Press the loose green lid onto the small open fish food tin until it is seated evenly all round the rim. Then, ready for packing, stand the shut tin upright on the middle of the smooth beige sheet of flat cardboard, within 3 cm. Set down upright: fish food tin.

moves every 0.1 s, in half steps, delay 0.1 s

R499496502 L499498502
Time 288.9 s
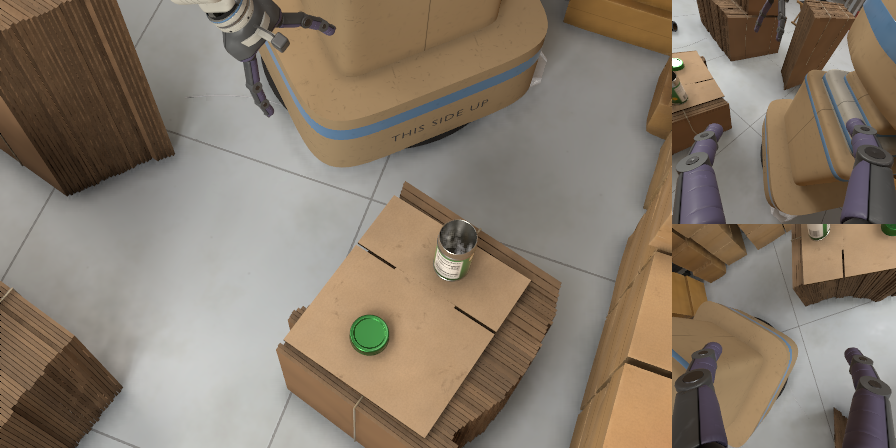C565 R480780440548587500438534430126t500426646i500574647e396706459 L575755475417555493472468591126t500575646i500426647e659723528

R499504502e502504497 L499504502e498514496
R501516498e503514492 L501518503e494538494
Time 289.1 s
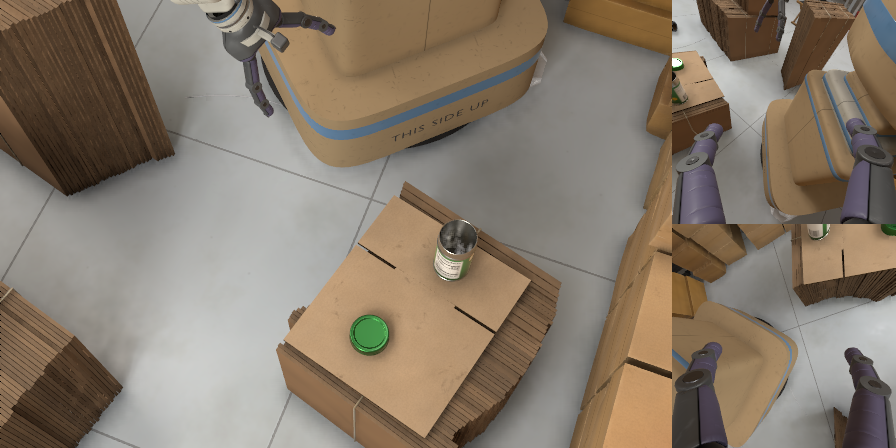C565 R480781440549587500438534430126t500426646i500574647e396706459 L575755475417555493472468591126t500575646i500426647e659724528

R500538500502500501500e505526489 L501536503502500501500e494560491
R497558508506500502500e507534483 L500548500e494570491
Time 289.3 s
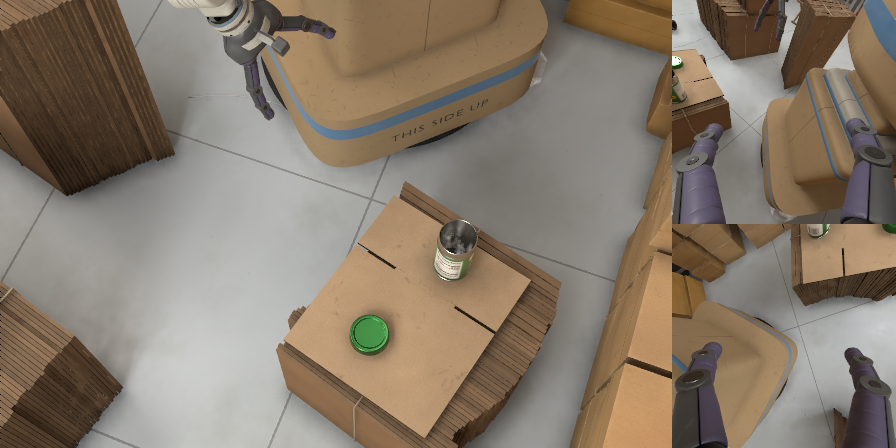C565 R480785440548588500438535430126t500426646i500574647e397709458 L575760475417555494472468590126t500575646i500426647e658730527

R496560509508500503500e507536483 L500546500e496566492
R494558508506500502500e506540484 L499542502e497562491
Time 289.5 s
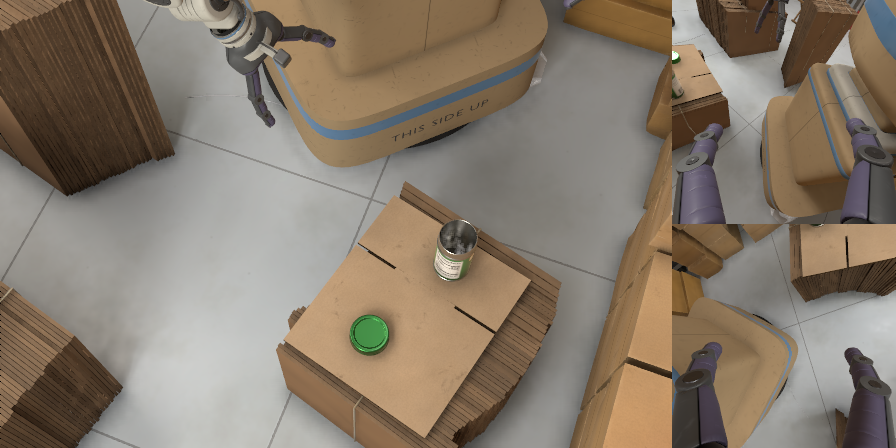C565 R479792441547588503437536431126t500426646i500574647e397713456 L575765475417555494472467590126t500575646i500426647e658737527

R497550508505500503500e506540487 L501536503e498556492
R497542508505500503500e505542489 L501530503e499552490
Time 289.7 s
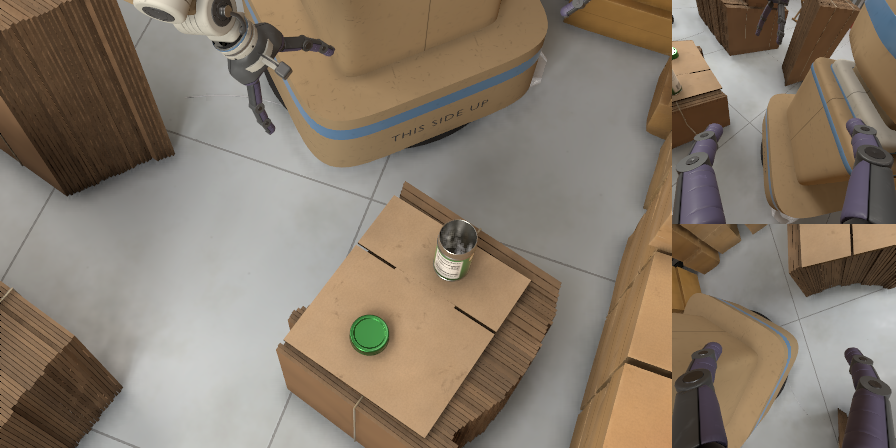C565 R479798442546588505437537432126t500426646i500574647e398717455 L575769475417555494472467590126t500575646i500426647e657743526

R498528506e502540494 L500520500498500499500e501546488
Le499526490
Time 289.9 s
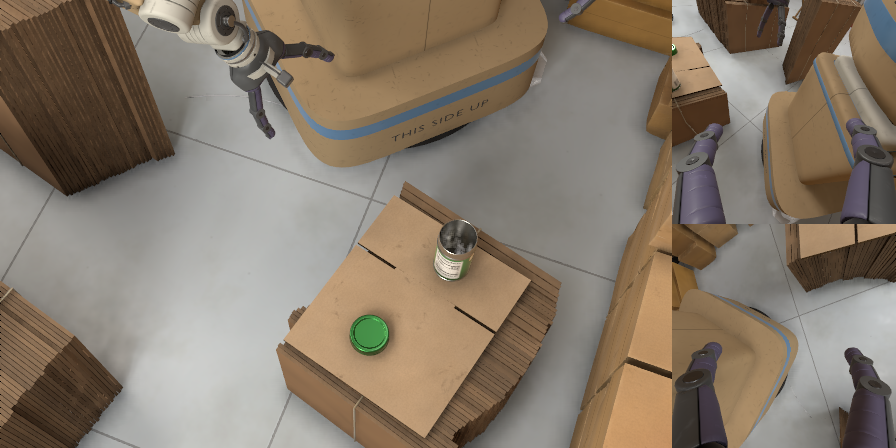C565 R479802442546589506437537432126t500426646i500574647e398722455 L575772475417555494472468590126t500575646i500426647e658748525

L499496502
hold
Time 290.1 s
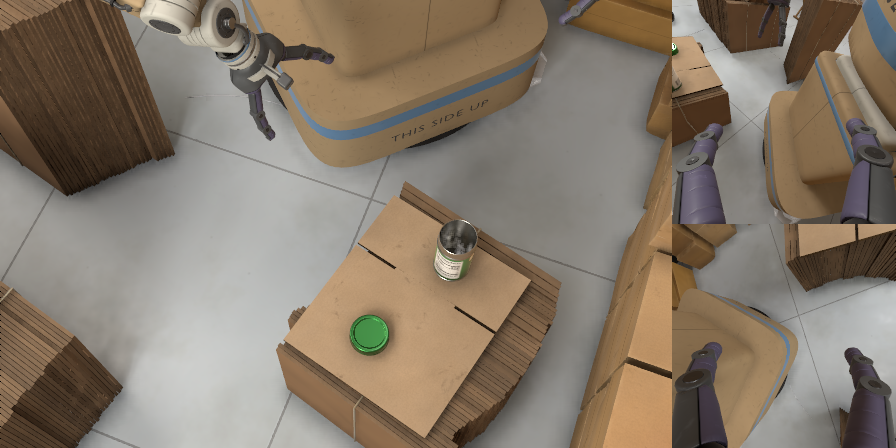C565 R479802443546589506437537432126t500426646i500574647e398723456 L575772475417555493472468591126t500575646i500426647e658749524

hold
hold
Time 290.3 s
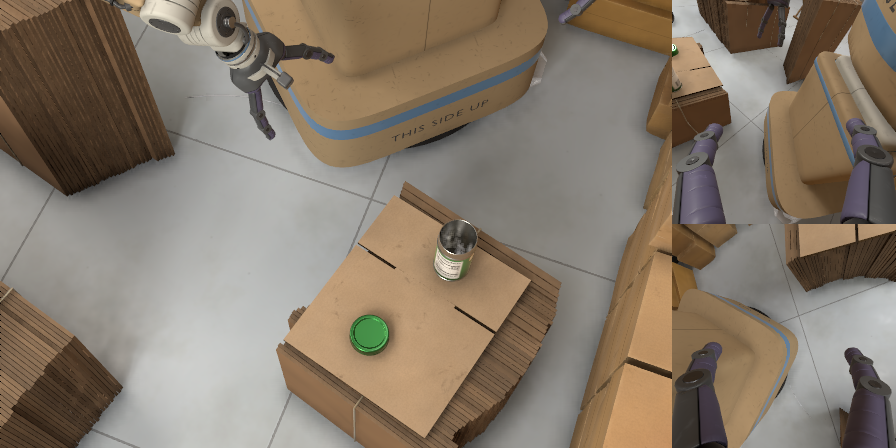C565 R479802443546589506437537432126t500426646i500574647e398723455 L575772475417555493472468591126t500575646i500426647e658749524

R496500488502512501500t500509500i500491500
R492502473503526499500t500512500i500488500
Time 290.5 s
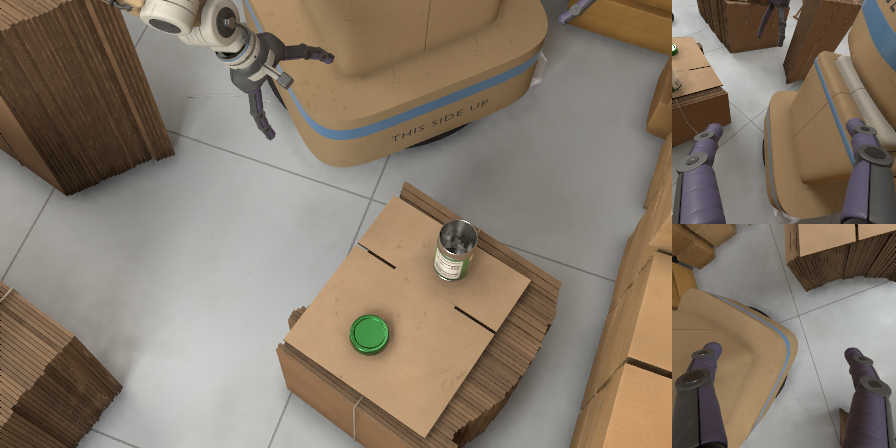C565 R478802441546589505434537435126t500427646i500572647e398723455 L575772475417555493472468591126t500575646i500426647e658749524

R486502457503540499500t500511500i500489500
R482502444504550498500t500508499i500490499
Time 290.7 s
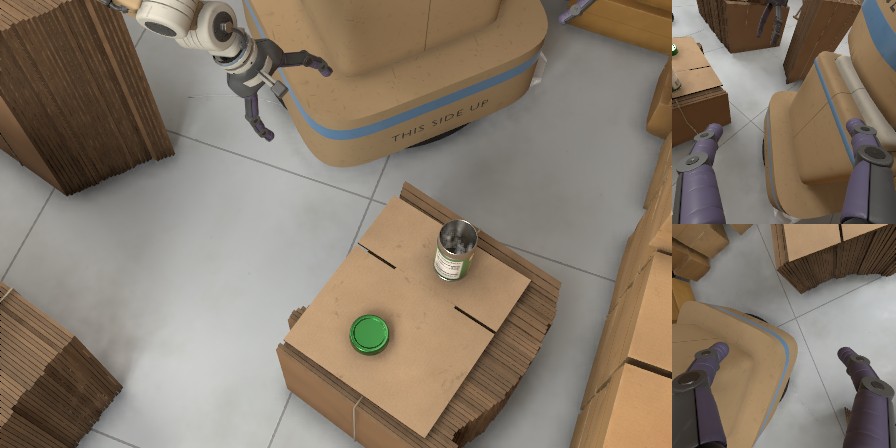C565 R477802437546589500426539445110t500437646i500563647e397724457 L575772475417555494472468591126t500575646i500426647e658749524

R479502438507558497500t500507500i500489500
R476502438507560497500t500506500i500489500
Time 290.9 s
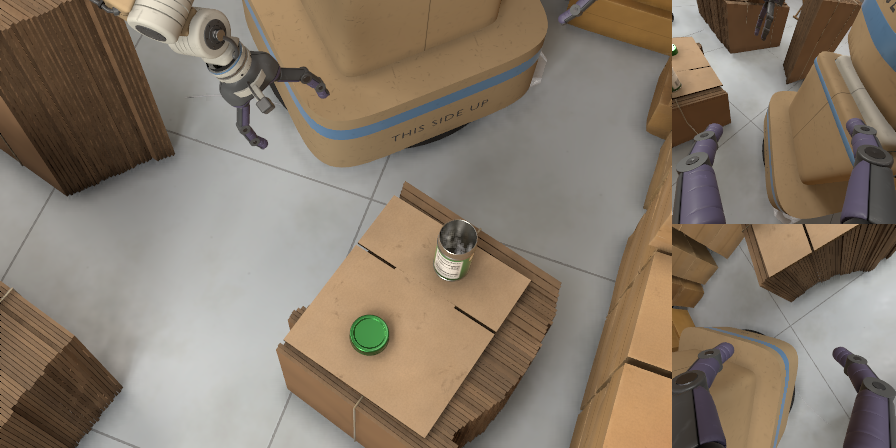C565 R475803430546588493417541462100t500441646i500557647e396724459 L575772475417555494472468591126t500575646i500426647e658749524

R475502440506562494500t500506500i500495500
R474502442508564491500t500507500i500496500
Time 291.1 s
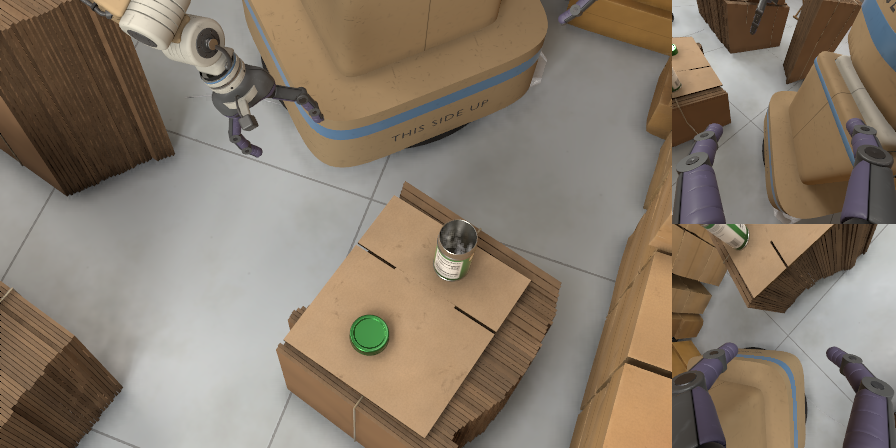C565 R472804423545588485411543483091t500444646i500552647e396725461 L575772475417555494472468590126t500575646i500426647e658749524

R476502443508562488500t500499500i500495500
R476504446508562488500t500510501i500477499
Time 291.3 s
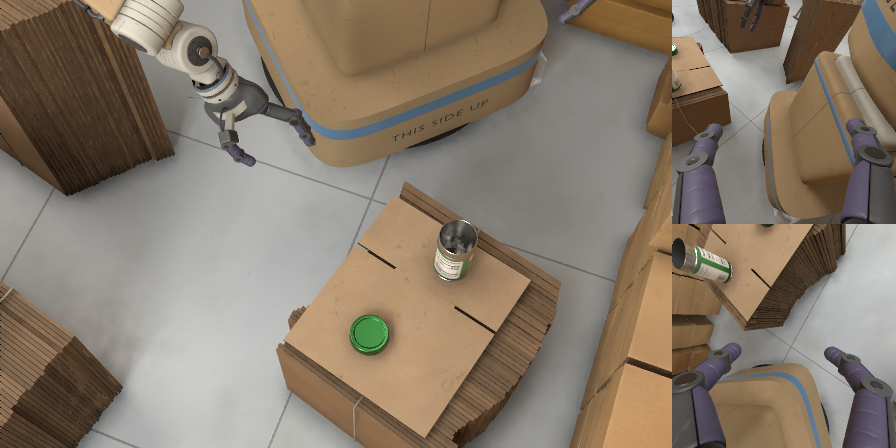C565 R470804417545587477412547506086t500447646i500550647e395726462 L575772475417555494472468590126t500575646i500426647e658749524

R477504451509560487500t500502500i500499500
R479506452510562485500t500505500i500497500
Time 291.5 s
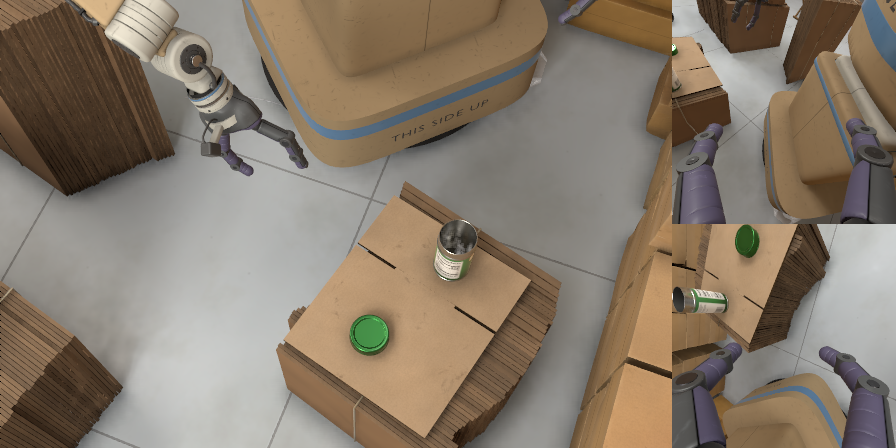C565 R467805411543585471418550526071t500452647i500538647e395726462 L575772475417555494472468590126t500575646i500426647e658749524

R482506454511560483500t500498499i500511500
R486508457512560482500
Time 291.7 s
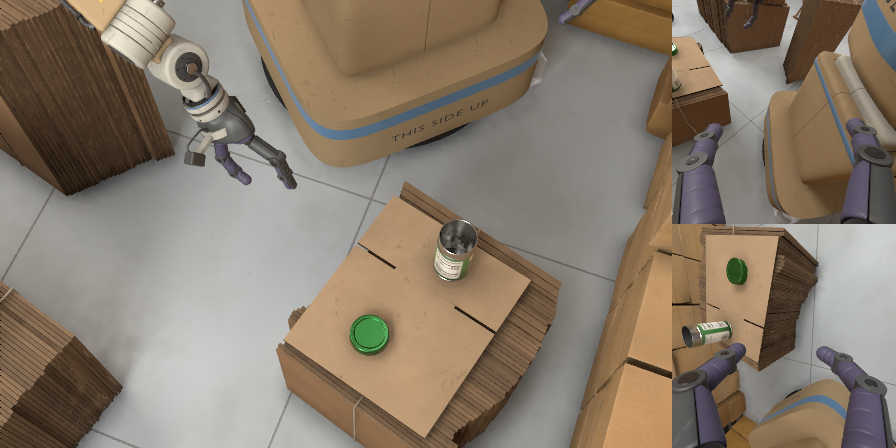C565 R465806406541584465429553546076t500451646i500544647e395726462 L575772475417555493472468590126t500575646i500426647e658749524

R489510459513560480500
R492510461513558477500
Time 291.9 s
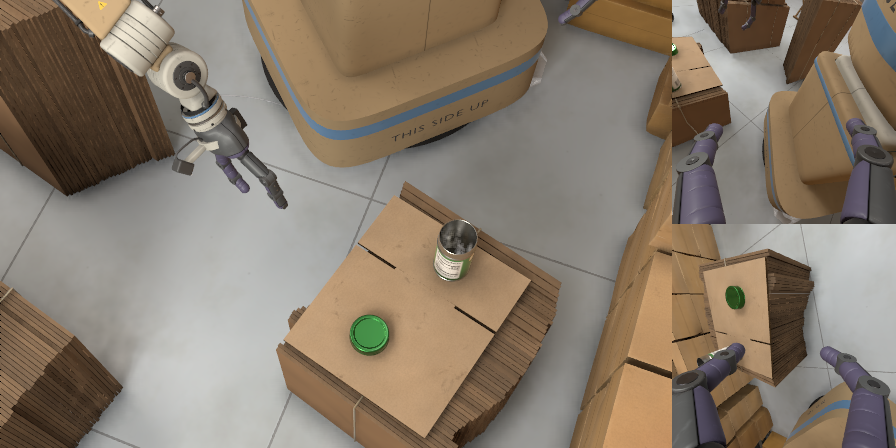C565 R464807401539583461445555563082t500450646i500548647e396726459 L575772475417555493472468590126t500575646i500426647e658749524

R497512462513556477500
R501514462516556477500
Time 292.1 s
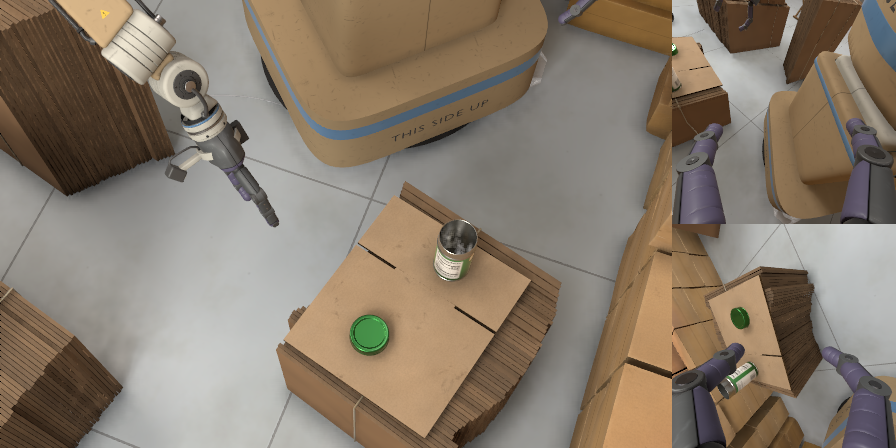C565 R463809397537582457464556575083t500450646i500549647e397725456 L575772475417555493472468590126t500575646i500426647e658749524

R510516463517556475500
R516518465515556474500
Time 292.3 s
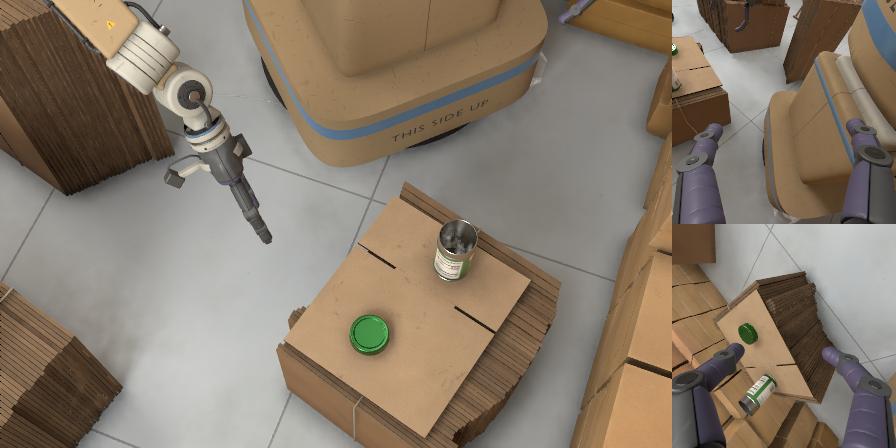C565 R464811392535582455486553584083t500450646i500549647e400722451 L575772475417555493472468590126t500575646i500426647e658749524

R522520467515556474500
R528520466516556472500
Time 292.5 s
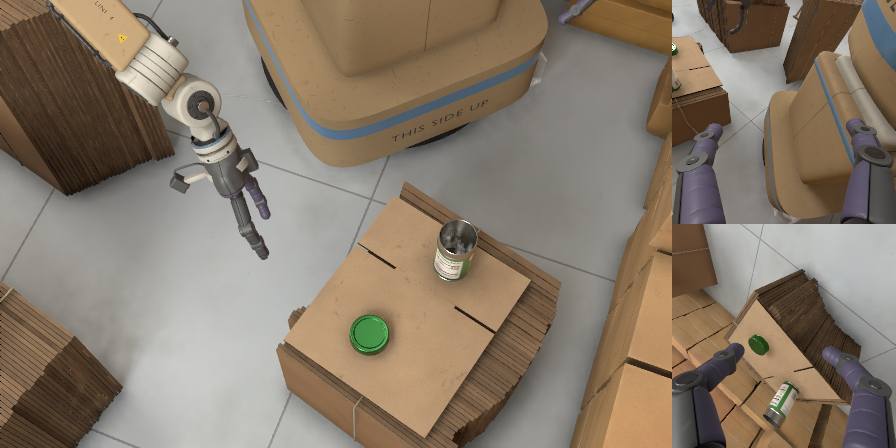C565 R466814388534581452508548587083t500450646i500549647e404720444 L575772475417555494472468590126t500575646i500426647e658749524

R536520464519554472500e571482420
R544520462519554472500e581480419
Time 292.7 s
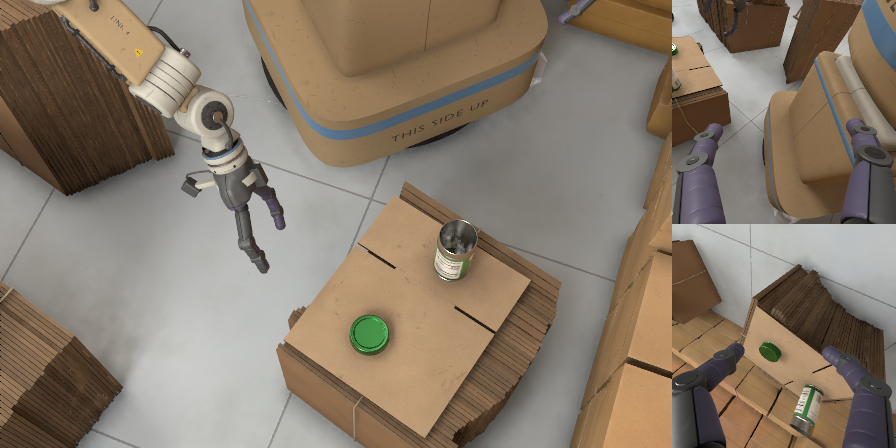C565 R470816385532581451530540586083t500450646i500549647e411719436 L575772475417555494472468590126t500575646i500426647e658749524

R556520460516554472500e589496425
R563520460516554472500e593502433 L501498503
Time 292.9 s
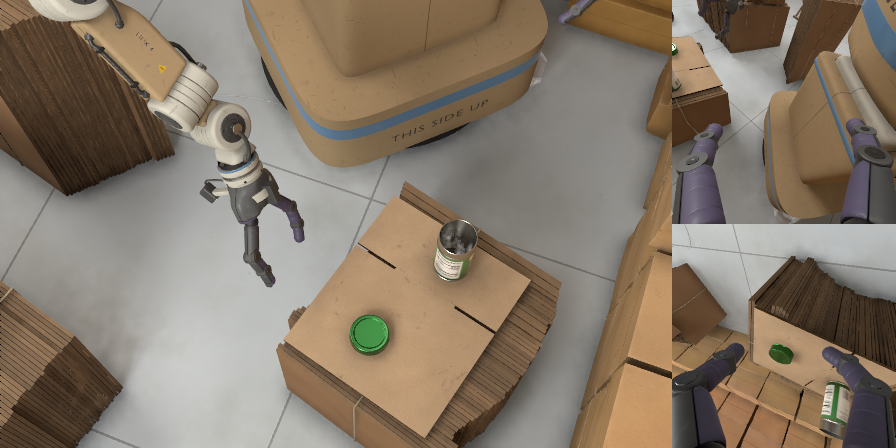C565 R476819380531581450551531581083t500450646i500549647e420718428 L575772475417555493472468591126t500575646i500426647e657749525

R571518459516556472500e608502435
R579514454516556472500e605510448
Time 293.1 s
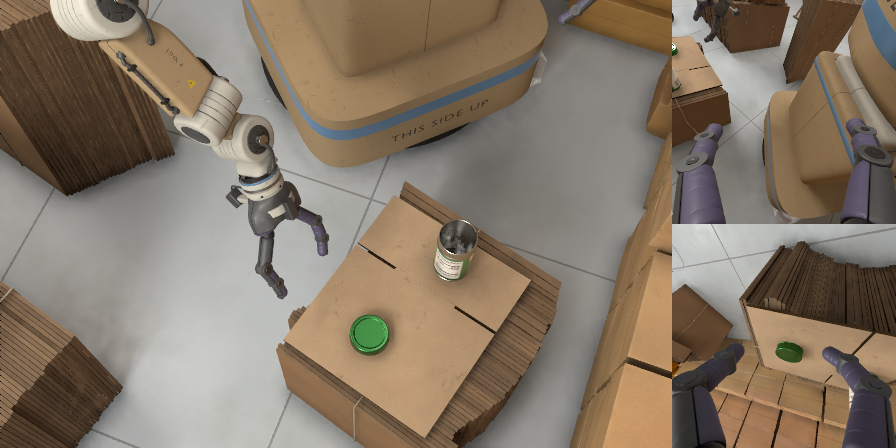C565 R483821375529581449569520570083t500450646i500549647e431718422 L575772475417555494472468590126t500575646i500426647e658749525

R582510454512552475500
R578508456508548477500
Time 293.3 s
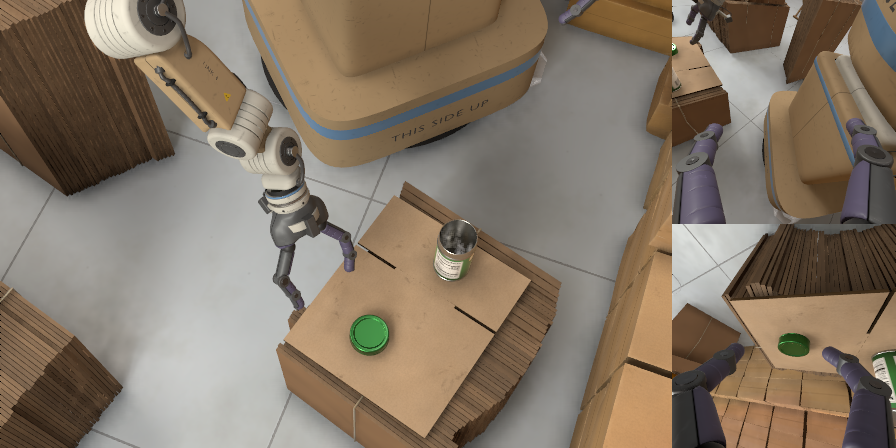C565 R492823370526581448582509556083t500450646i500549647e441720417 L575772475417555494472468590126t500575646i500426647e658749525

R559504465505538482500
R541500475503526488500
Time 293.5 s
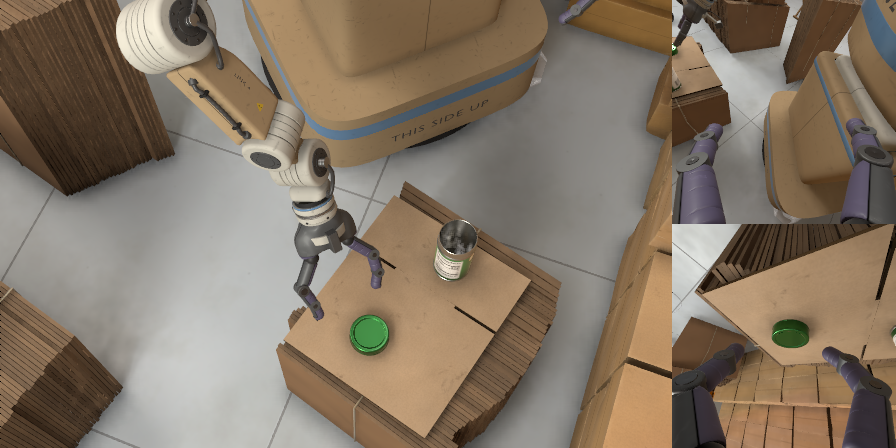C565 R499824366524580446590502543083t500450646i500549647e447723416 L575772475417555494472468590126t500575646i500426647e658749525

R521496487501514496500
R505496496
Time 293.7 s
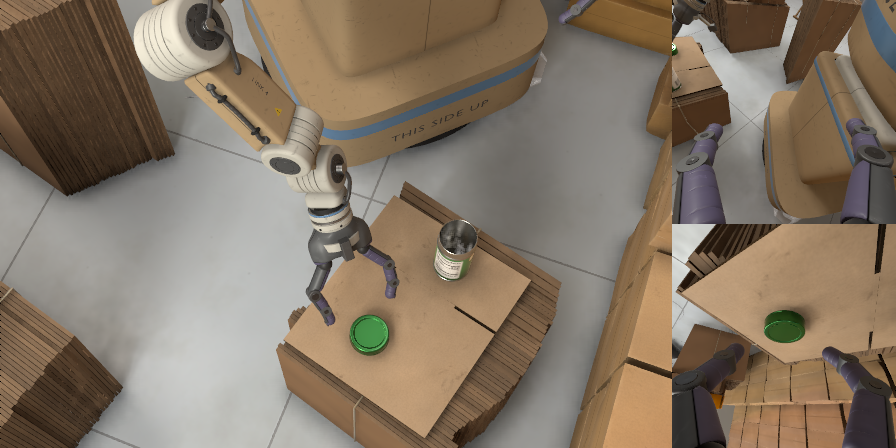C565 R502824364523580445593500538083t500450646i500549647e450723415 L575772475417555493472468590126t500575646i500426647e658749525

hold
hold
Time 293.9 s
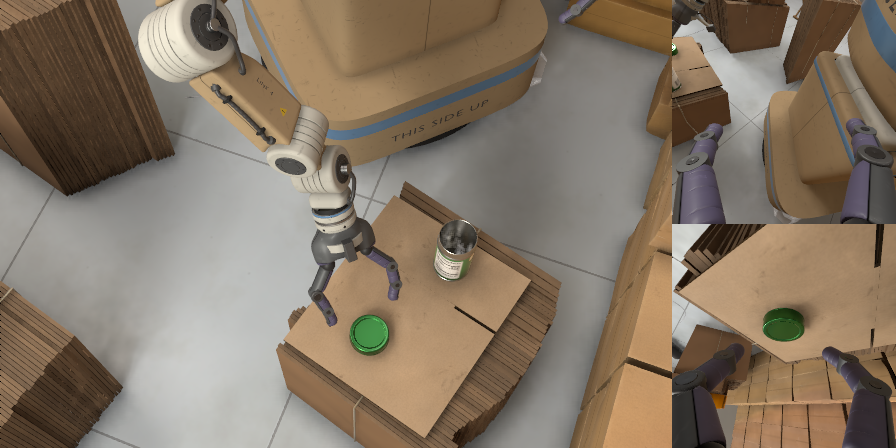C565 R502824364522580445593500538083t500450646i500549647e451723415 L575772475417555493472468590126t500575646i500426647e658749525

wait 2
R499494502
hold
R497494501
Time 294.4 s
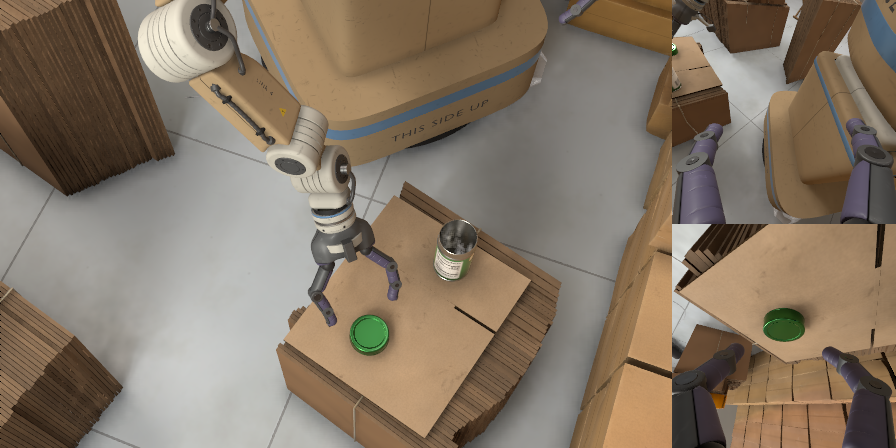C565 R501824364522580445593500538083t500450646i500549647e450723415 L575772475417555494472468590126t500575646i500426647e658749525

hold
hold
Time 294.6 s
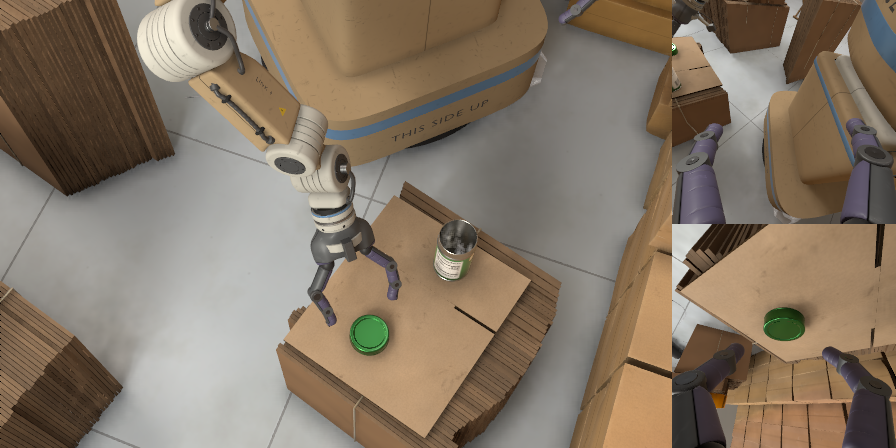C565 R501824364522580445593500538083t500450646i500549647e450723415 L575772475417555494472468590126t500575646i500426647e658749525

hold
R497496501
R489490498499502502500
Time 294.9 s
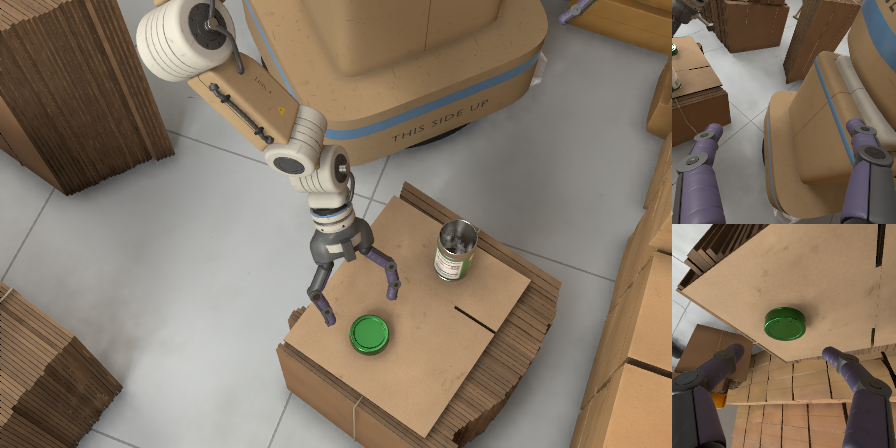C565 R501823364522580445593500538083t500450646i500549647e450723415 L575772475417555494472468591126t500575646i500426647e658749525

R471480490498504503500
R448468484497508505500
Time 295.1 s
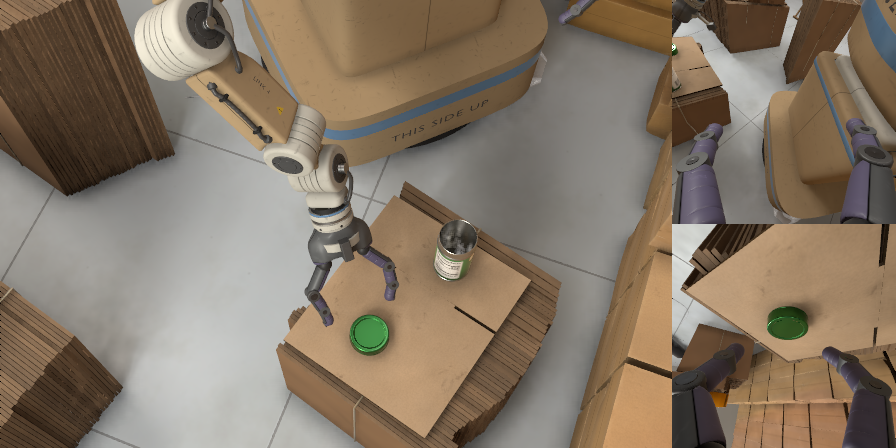C565 R498822363521580444593502537083t500450646i500549647e449722415 L575772475417555494472468591126t500575646i500426647e658749525

R427460483497510508500e471466507
R407450481496512509500e466454511
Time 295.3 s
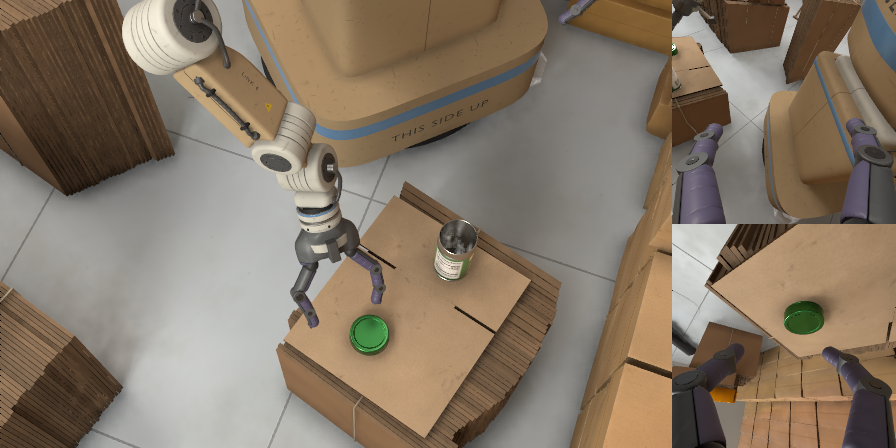C565 R491818361517580442594504533083t500450646i500549647e445718416 L575772475417555494472468591126t500575646i500426647e658749525

R393442484496516509500e454452518
R381438495496520509500e441454528
